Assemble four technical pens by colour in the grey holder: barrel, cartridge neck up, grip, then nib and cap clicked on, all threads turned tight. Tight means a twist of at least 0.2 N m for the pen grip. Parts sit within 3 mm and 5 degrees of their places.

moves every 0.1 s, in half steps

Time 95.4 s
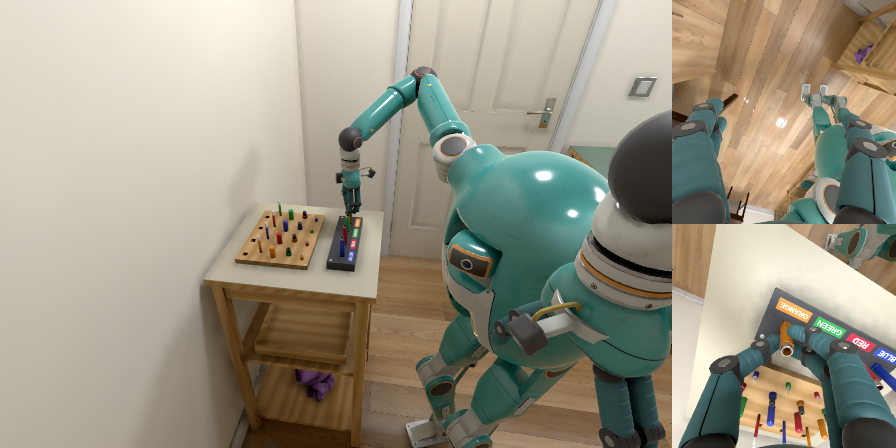C533 R509647496500600499533499406005t500489645i512512647m488509647e566558535 L549579298500600500475500597126t500575645i512426647m488426647e619543283

R500502500
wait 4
R500502500t500501500m500499500
R500504500t500501500i500499500m500499500
Rt500498500i500502500m500502500
Rt500497500i500503500m500503500
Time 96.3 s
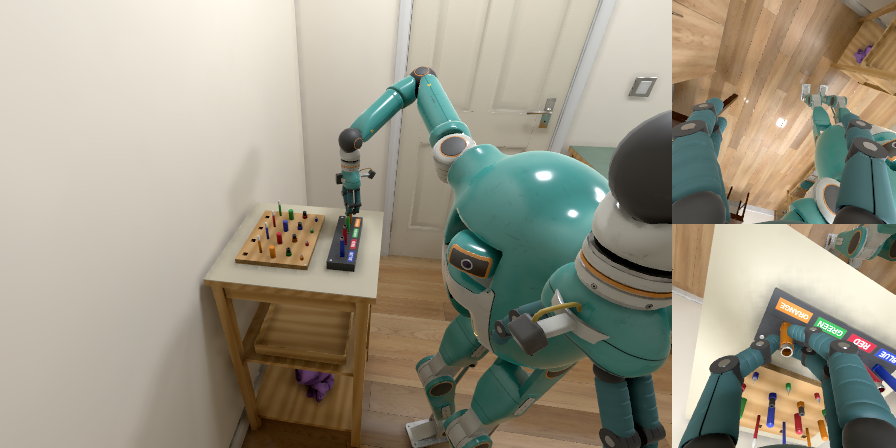C533 R509648496500600499533499406006t500488646i512512647m488509647e566558535 L549579298500600500475500597126t500575645i512426647m488426647e619543283

Rt500496500i500505500m500505500
R500498500t500492500i500508500m500510500
R500484500t500490500i500509500m500512500
R498468498
R492450498e514502503
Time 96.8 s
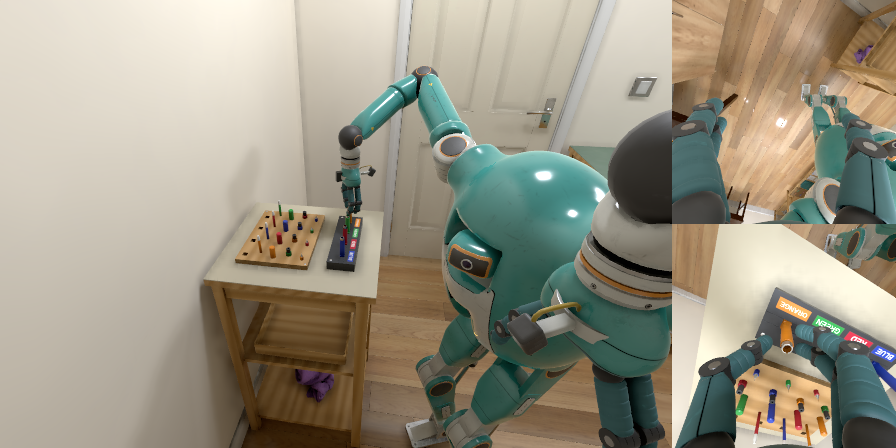C533 R509644496500600499533499406027t500477646i512521647m488521647e567558535 L549579298500600500475500597126t500575645i512426647m488426647e619543283

R480442495i500502500
R451452486
R419470476498500498500
R401486469
R397496469498498498500
